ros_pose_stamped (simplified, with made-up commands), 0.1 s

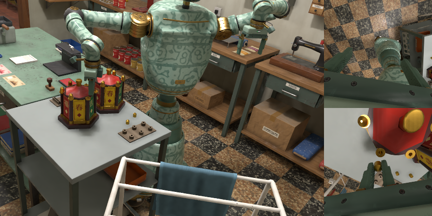R 319 -501 198, 0 0 -100, -96 28 0, 17. L 353 239 409, 0 0 -100, 0 -100 0, 110. Base. Camera 1551 -660 852, -80 33 -50, 31 94 13
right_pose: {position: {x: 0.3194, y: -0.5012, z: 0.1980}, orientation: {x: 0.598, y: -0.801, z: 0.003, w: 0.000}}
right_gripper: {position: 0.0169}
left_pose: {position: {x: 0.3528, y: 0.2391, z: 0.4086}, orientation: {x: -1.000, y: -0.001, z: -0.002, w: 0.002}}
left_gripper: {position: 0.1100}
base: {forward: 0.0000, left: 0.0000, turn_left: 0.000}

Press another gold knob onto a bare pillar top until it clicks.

right_pose: {position: {x: 0.3071, y: -0.5130, z: 0.1960}, orientation: {x: 0.574, y: -0.819, z: 0.002, w: 0.002}}
right_gripper: {position: 0.0000}
left_pose: {position: {x: 0.3531, y: 0.2391, z: 0.4085}, orientation: {x: -1.000, y: -0.001, z: -0.002, w: 0.002}}
base: {forward: -0.0001, left: -0.0002, turn_left: 0.000}
